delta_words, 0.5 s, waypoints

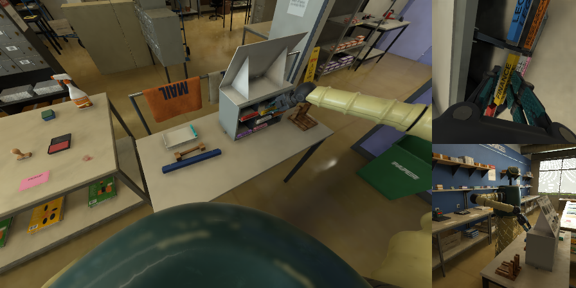R 323 546 701, -29 79 54, 38 61 -69, 24. Base. Head 8 51. Camera 766, 0 78 62, 100 0 0

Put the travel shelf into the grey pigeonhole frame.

R left 5 up 1 away 10 tipaway 3 tipleft 2 B500500500 E501500
